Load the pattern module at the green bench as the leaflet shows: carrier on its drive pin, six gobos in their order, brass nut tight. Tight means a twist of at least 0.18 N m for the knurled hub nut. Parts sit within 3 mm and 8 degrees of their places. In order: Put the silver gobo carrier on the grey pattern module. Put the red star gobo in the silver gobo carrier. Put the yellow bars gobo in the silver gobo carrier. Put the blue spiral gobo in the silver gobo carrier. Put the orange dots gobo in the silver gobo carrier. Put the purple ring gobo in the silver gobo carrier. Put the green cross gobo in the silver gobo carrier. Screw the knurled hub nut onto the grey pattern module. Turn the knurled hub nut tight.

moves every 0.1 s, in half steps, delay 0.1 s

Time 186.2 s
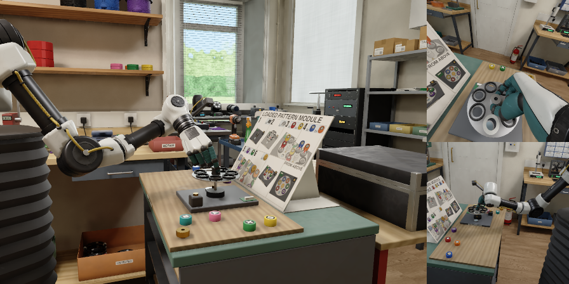C508 R499551474543589513527500404010t515529624i515564625m506545563r490543556l478542551e411538449

R494504502495514498500
R494508502495512498500
R498510501
R497520499
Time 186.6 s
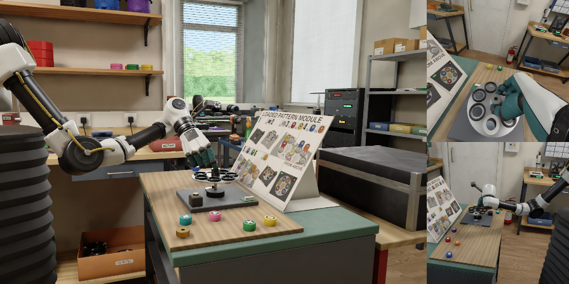C508 R499553474545589507521497402010t515529624i515564625m506545563r490543556l478542551e410538452

R497526499
R496528499
R496526499
R498522501
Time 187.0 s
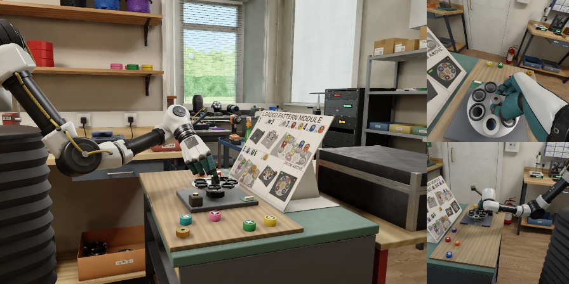C508 R499559474545589507521497402010t515529624i515564625m506545563r490543556l478542551e409539451

R498516501
R498510501
R496504499
hold
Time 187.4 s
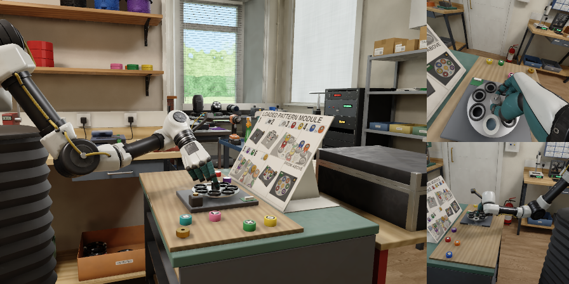C508 R499562474545589507521497402010t515529624i515564625m506545563r490543556l478542551e408540451

hold
R498498501
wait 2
Rt500505499i501494499
Rt500499500i500499500
Rt500498500i500502500
Rt500496500i500504500
Rt500496500i500505500
